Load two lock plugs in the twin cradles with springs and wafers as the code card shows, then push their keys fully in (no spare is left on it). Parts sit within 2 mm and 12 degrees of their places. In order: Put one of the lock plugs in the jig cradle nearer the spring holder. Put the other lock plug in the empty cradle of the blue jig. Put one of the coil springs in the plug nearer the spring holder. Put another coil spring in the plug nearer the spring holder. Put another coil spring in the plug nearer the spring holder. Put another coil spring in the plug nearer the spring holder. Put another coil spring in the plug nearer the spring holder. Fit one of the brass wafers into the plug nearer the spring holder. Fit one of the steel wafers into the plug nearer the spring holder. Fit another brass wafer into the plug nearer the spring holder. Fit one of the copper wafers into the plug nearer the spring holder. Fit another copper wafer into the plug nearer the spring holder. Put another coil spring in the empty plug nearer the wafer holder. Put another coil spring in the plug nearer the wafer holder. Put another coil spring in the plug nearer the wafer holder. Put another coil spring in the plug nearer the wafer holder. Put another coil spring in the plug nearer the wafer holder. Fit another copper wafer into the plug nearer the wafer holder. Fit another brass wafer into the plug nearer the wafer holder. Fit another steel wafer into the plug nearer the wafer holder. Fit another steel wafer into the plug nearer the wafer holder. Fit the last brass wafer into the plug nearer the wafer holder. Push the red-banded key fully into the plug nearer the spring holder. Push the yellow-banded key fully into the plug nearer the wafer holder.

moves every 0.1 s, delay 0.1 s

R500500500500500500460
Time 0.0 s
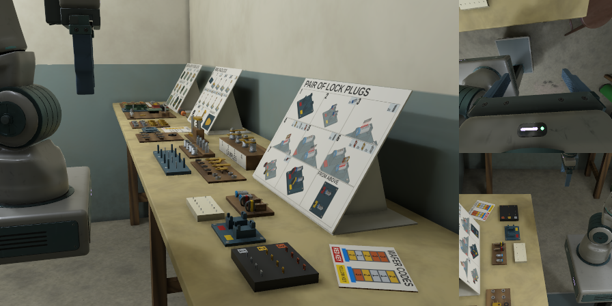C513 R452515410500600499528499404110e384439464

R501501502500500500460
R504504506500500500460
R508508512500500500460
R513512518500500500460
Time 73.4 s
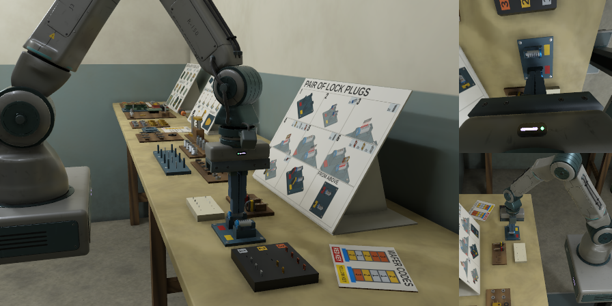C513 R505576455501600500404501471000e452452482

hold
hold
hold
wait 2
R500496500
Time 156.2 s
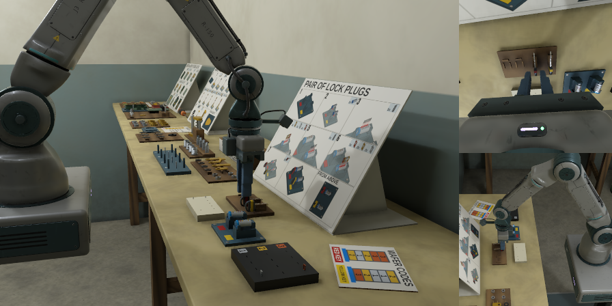C513 R510576484500600500530500405018e451452485

R499509500
R499511500
R499510499
R500507499
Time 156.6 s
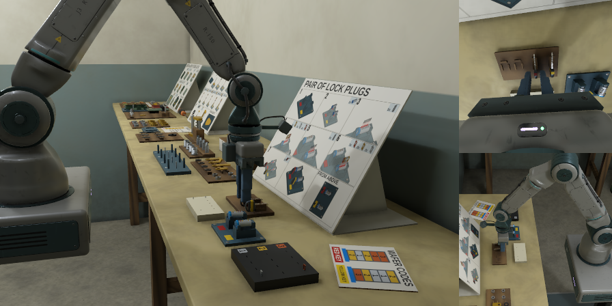C513 R509580484500600500530500405018e453453485

hold
hold
hold
R500500500500500500482
hold
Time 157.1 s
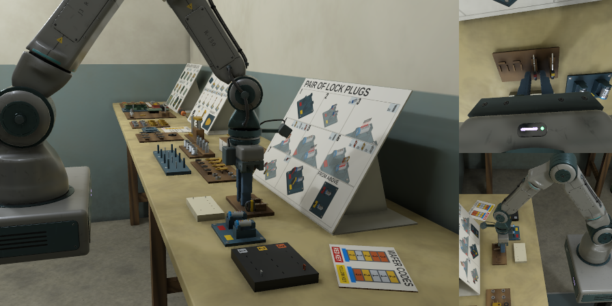C513 R510581484500600500530500405017e454454485

hold
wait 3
R500495500
R500489500
R499479499
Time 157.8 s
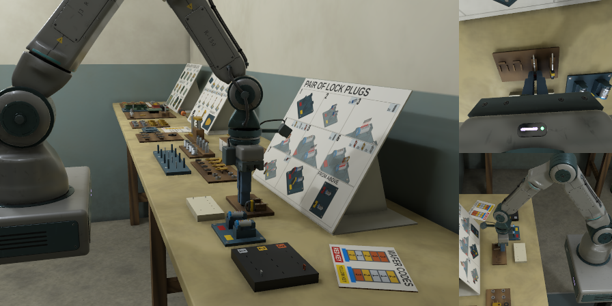C513 R510581484500600500530500404005e454454485

R497474495
R489476482
R480484468
R473492457
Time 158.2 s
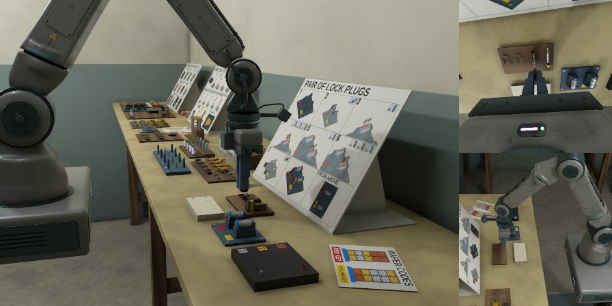C513 R508572481500600500530500405005e447449483

R471497453
R471500454
R473501457501500500500
R478506464
